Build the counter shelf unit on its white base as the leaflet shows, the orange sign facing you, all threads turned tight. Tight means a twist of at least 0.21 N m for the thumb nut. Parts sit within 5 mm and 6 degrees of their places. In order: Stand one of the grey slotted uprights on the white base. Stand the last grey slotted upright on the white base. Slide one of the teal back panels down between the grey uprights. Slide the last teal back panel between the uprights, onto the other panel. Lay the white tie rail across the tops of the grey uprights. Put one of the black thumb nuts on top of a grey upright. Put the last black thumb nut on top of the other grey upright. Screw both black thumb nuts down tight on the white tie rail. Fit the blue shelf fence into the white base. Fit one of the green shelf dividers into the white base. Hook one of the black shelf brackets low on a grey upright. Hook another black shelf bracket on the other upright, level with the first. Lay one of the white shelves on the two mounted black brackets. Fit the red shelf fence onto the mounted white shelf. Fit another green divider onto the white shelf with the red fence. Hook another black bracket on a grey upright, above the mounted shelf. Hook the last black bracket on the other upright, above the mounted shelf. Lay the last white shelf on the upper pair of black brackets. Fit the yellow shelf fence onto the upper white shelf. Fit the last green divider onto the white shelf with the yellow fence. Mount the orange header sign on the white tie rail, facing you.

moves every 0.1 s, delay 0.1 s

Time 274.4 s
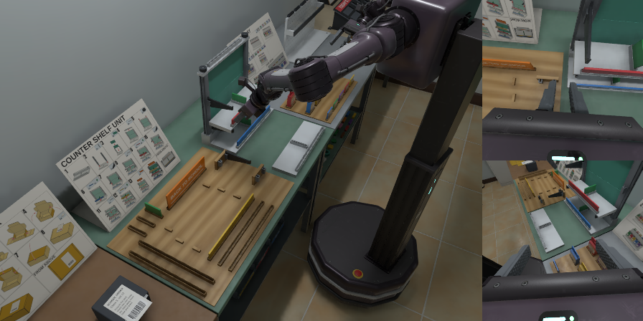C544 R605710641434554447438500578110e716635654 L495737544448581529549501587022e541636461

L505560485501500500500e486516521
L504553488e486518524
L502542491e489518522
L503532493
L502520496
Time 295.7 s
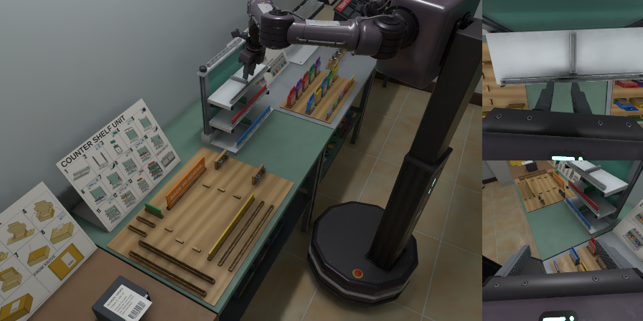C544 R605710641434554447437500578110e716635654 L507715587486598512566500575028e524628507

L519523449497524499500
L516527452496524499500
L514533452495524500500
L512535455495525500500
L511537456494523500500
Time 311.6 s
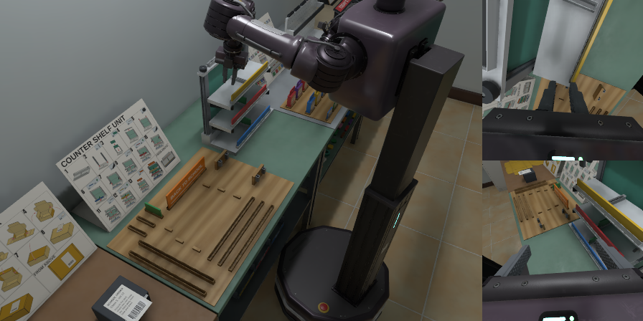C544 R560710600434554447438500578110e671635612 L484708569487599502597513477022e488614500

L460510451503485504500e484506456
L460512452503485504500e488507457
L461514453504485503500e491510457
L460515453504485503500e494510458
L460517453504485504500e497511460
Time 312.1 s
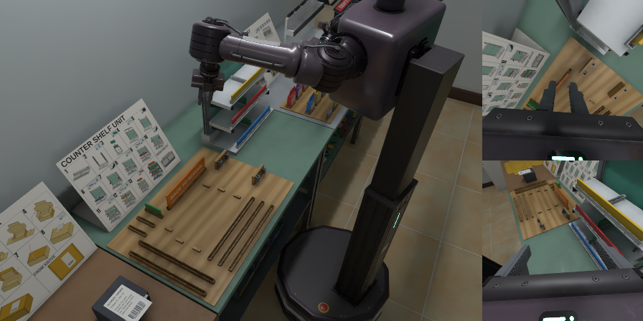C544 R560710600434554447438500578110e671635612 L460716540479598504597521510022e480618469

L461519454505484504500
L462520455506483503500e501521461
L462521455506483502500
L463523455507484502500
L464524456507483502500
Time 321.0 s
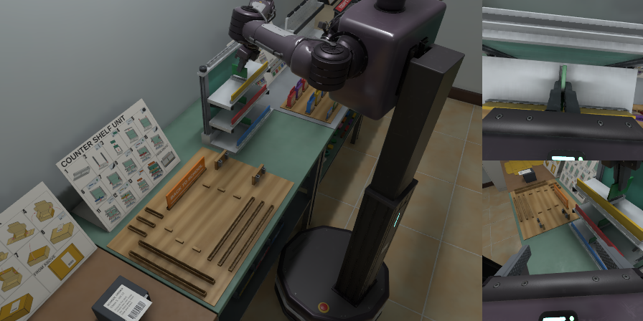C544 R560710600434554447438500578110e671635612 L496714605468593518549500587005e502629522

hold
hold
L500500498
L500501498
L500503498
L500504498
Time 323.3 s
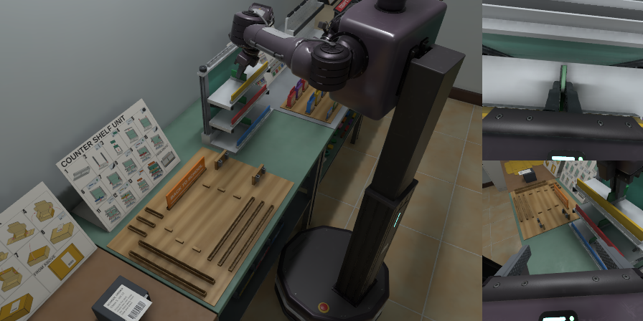C544 R560710600434554447438500578110e671635612 L495721604468593518549500587016e503633523

hold
L502493496
L504488496e501492502
L507481495e501488502
L508477493
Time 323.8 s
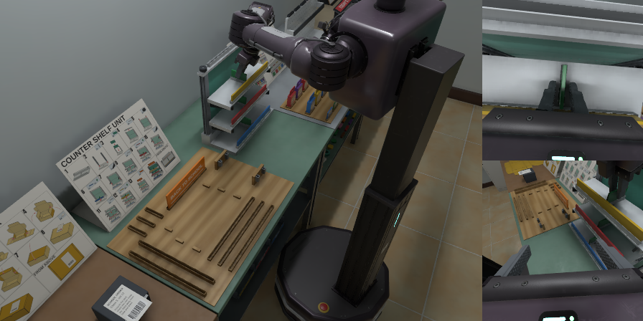C544 R560710600434554447438500578110e671635612 L495719604468593518549500587022e502631523

L503479489500502500500
L497484484499504500500
L488489475499508499500
L479491466499512498500
L471496457499517498500e468492453
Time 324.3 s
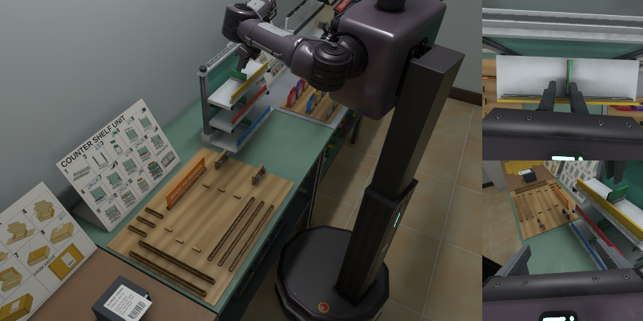C544 R560710600434554447438500578110e671635612 L494709595470593520557501582022e492624510

L467501452498521498500e470493445
L465506451498523498500e475499443
L465510452498525499500e481502444
L467514455499526499500e487504447
L468517457499527498500e492505453
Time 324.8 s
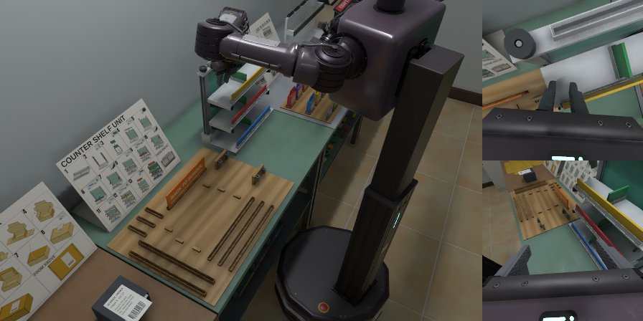C544 R560710600434554447438500578110e672635612 L476711570483595527586501551022e480623478

L469521457499528499500e496507461
L470524459499528500500
L472528459500528500500
L474530460501528499500
L477534460501527500500
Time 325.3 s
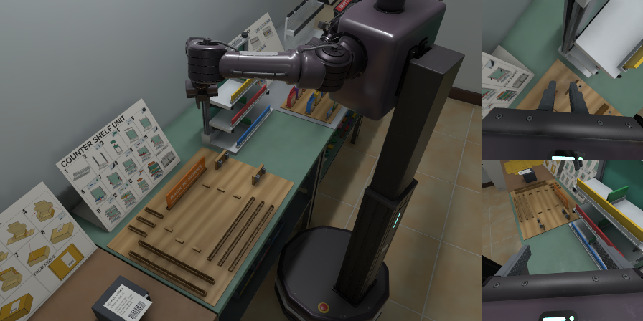C544 R560710600434554447438500578110e671635612 L460725547500595530600499501022e479628460

L480537459501525500500
L482539456502522500500
L483539454502519500500e502521493
L485539452502515500500e502524493
L487537452502511500500
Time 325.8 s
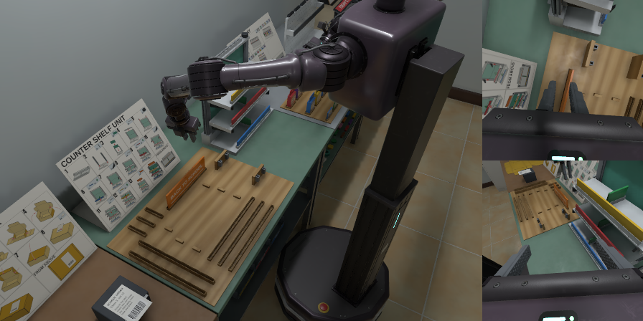C544 R560710600434554447438500578110e671635612 L450744526513595530592499462022e479635456

L490531457501507501500
L492525463500504501500
L495516475e503513497
L497509485
L499504493
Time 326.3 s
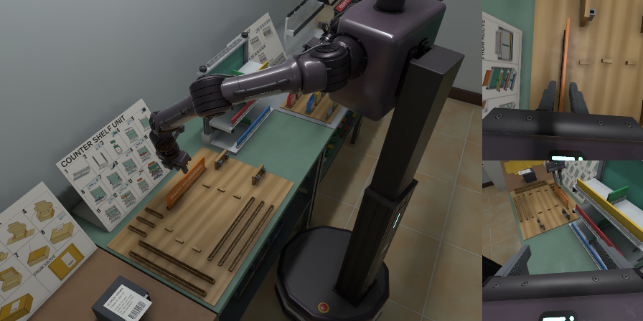C544 R560710600434554447438500578110e671635612 L444760505517594530587500451022e481643452

hold
hold
hold
L501499499
L502499499
L502499500
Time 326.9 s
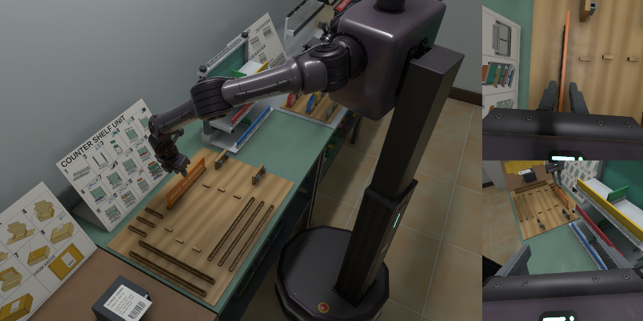C544 R560710600434554447438500578110e671635612 L444762503517594529587500451022e481644451

hold
hold
hold
L502504501
L503510503
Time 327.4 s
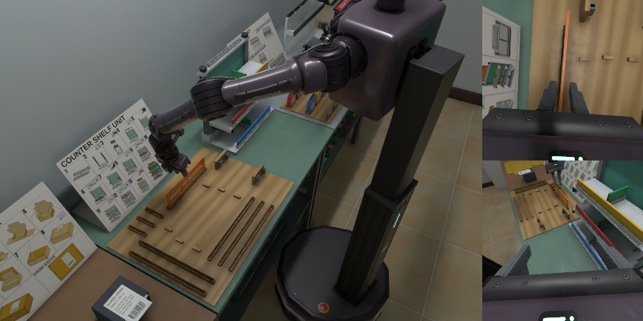C544 R560710600434554447438500578110e671635612 L444762504517594529587500451022e481644451

L504515504
L504518506
L505518506
L504516505
L503511502
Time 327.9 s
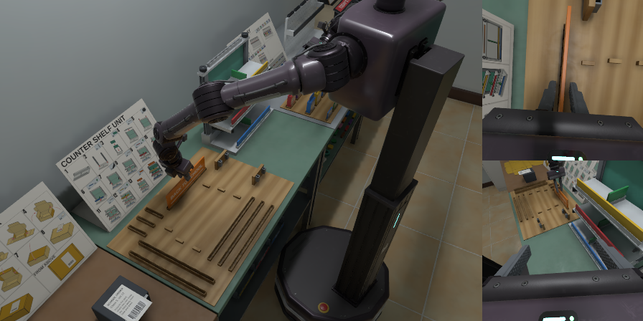C544 R560710600434554447438500578110e671635612 L446771507517594529587500451022e482650457

L502506501
L501502500
hold
hold
L501499500501500500478
hold
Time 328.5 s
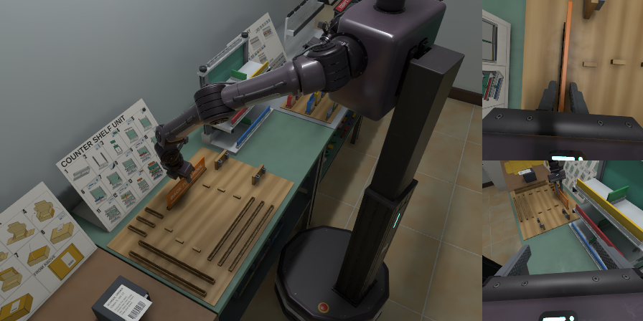C544 R560710600434554447438500578110e671635612 L446774507517594529587500451022e482653459

L501499499500500500500
hold
hold
hold
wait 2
L501494499
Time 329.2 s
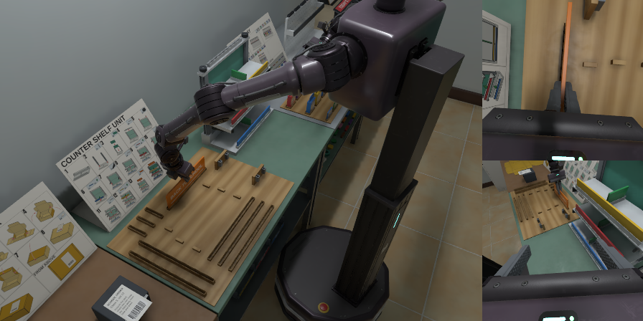C544 R560710600434554447438500578110e671635612 L446774507517594530587500451005e482653459

L501488499
L501479500
L504470502
L507460505
L511453510e499473484
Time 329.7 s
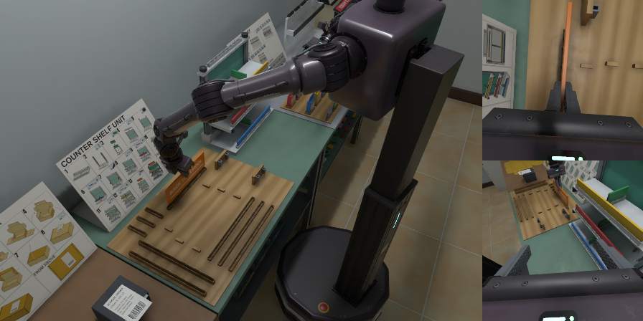C544 R560710600434554447438500578110e671635612 L446765508516594530587500451005e481647453

L514447515e500473485
L516444518501501500500e501476485
L517443521
L517443524500501499500
L517445526500501499500
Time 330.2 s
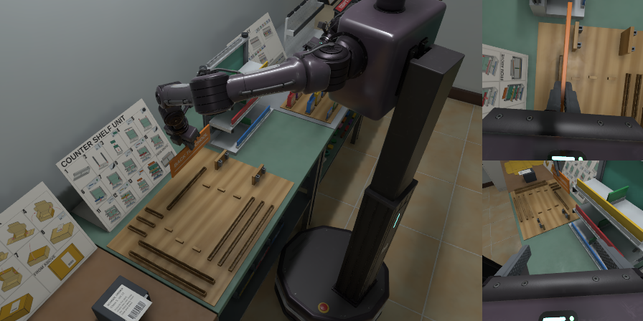C544 R560710600434554447438500578110e671635612 L454734518516594531587501450005e483631442

L516446529
L516448531
L516449533500501500500e496481519
L516450535
L516451537501501500500
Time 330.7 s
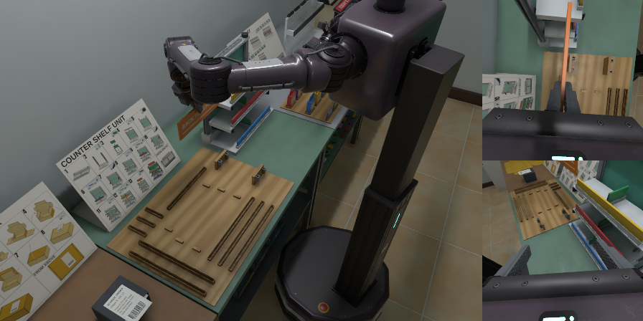C544 R560710600434554447438500578110e671635612 L462708533517594531586501449005e482625446

L515455540
L514458543
L514461546
L514465549500500500500
L514472552e506483554
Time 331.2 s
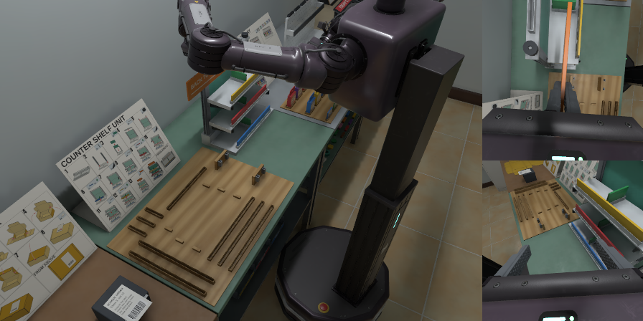C544 R560710600434554447438500578110e672636612 L469683556517593531586501449005e480615463

L514478555e511484558
L513486558500499500500e517489562
L513495558
L514503557500499501500
L513509553
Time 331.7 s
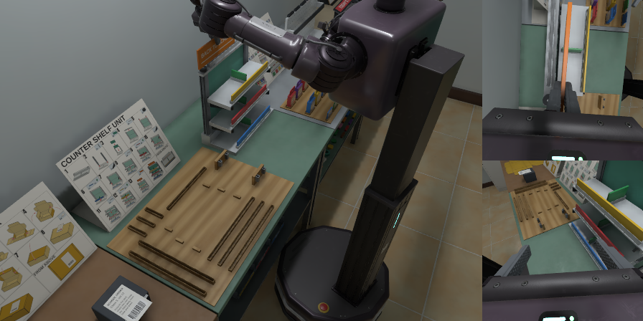C544 R560710600434554447438500578110e671635612 L477674591517594530586500449005e491608502

L511512543
L508511533501499500500
L505508521
L503504510
L501501502
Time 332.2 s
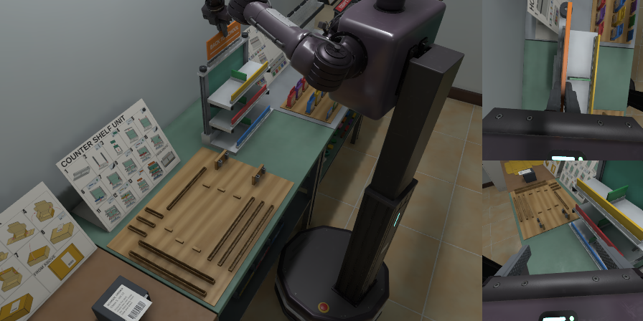C544 R560710600434554447438501578110e672635612 L481679611517594530587500450005e504613521

L501500498
hold
hold
hold
hold
L502500495
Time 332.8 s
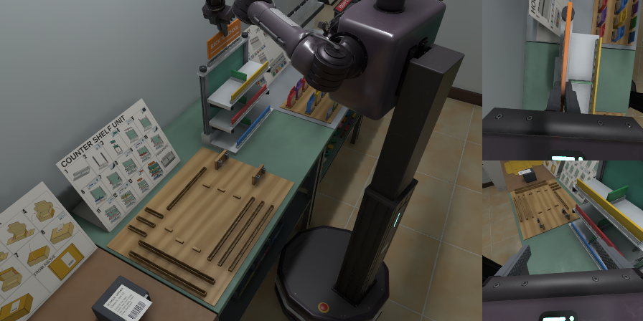C544 R560710600434554447438500578110e672635612 L481680613517594530587501450005e506614523

L502500493
hold
hold
hold
hold
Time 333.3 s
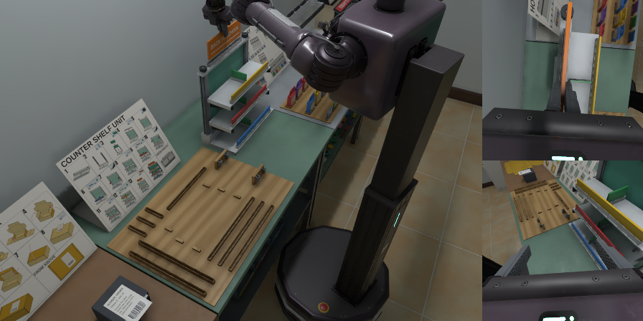C544 R560710600434554447438500578110e671635612 L481680612517594530587501450005e505614522

hold
L501502496
L501504496
L501505496
L501505496
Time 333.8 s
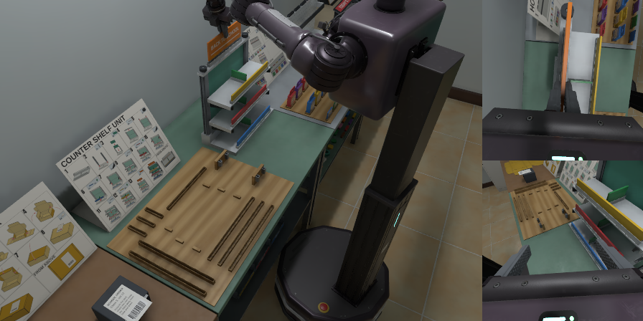C544 R560710600434554447438500578110e672635612 L481681612516594530587501450005e504615522

L501505496
L501504497
L501504497
L502505496
L501506496
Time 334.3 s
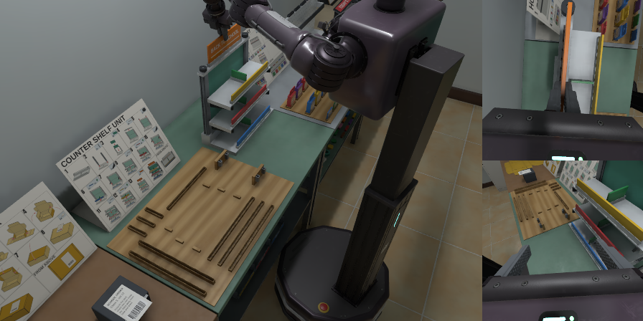C544 R560710600434554447438500578110e671635612 L481684612517594530587501450005e504616522

L501505497
L501505497
L501503497
L501501498500500500500
hold
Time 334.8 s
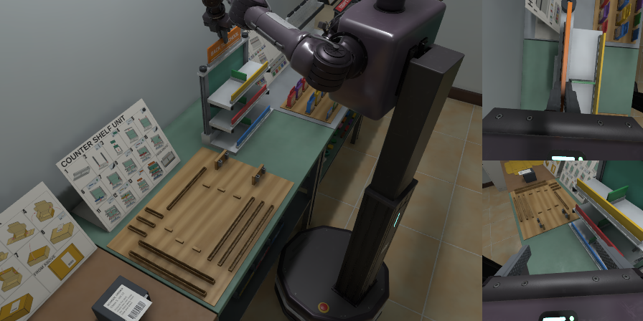C544 R560710600434554447438500578110e672635612 L481686612517594530587500451005e504617522

hold
hold
L500500497500500500517
hold
hold
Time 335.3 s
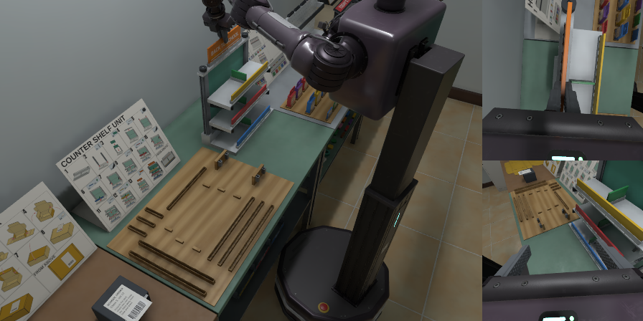C544 R560710600434554447438500578110e671635612 L481686613517594530587500451005e505618523

hold
hold
hold
L502498496
L501493494
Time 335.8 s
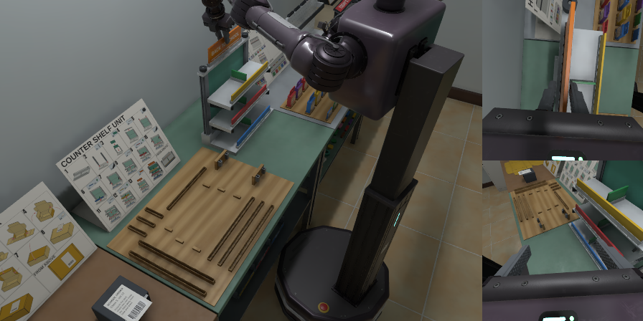C544 R560710600434554447438500578110e671635612 L481686613517594530587500450022e505618523

L499487492
L498480489
L497474488
L497467490e506482499
L499463492500500500540e511478501
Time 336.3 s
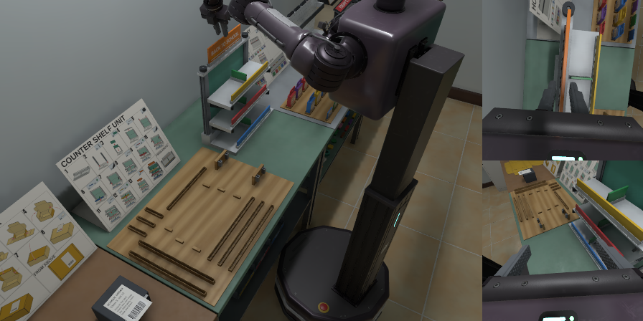C544 R560710600434554447438500578110e672635612 L479676610517594530587500450022e504613521

L501461495500500500540
L503463498500500500540
L503472499500500500540
L502483498500500500540
L500493497500500500540
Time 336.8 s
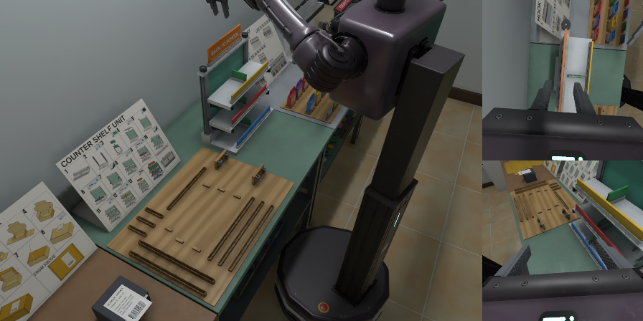C544 R560710600434554447438500578110e671635612 L480657610517594530587500450051e512603523

L500498496500500500540
L500501496500500500540
L501501496500500500530
hold
hold
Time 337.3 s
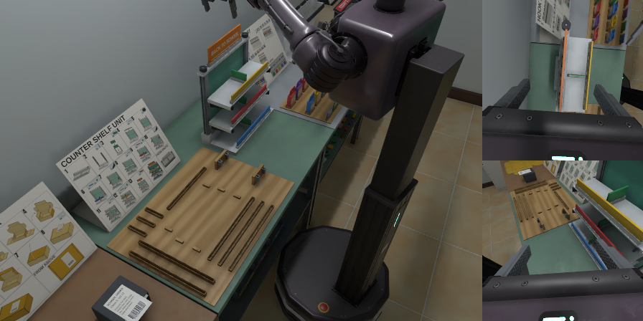C544 R560710600434554447438500578110e671635612 L479657609517594529587500450109e512603523

hold
hold
hold
hold
hold
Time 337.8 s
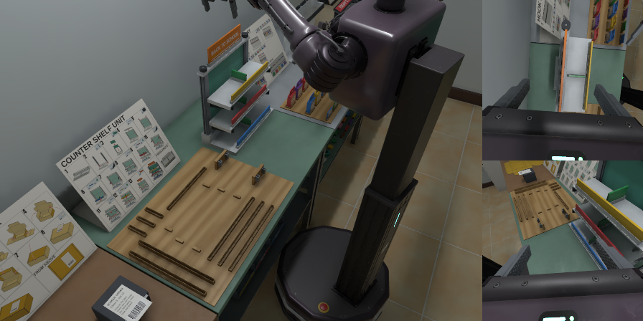C544 R560710600434554447438500578110e672635612 L479657609517594529587500450109e512603523

hold
hold
hold
hold
hold
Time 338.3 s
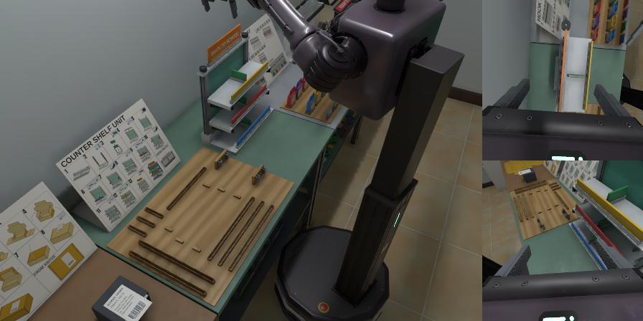C544 R560710600434554447438500578110e671635612 L479657609517594529587500450109e512603523

done
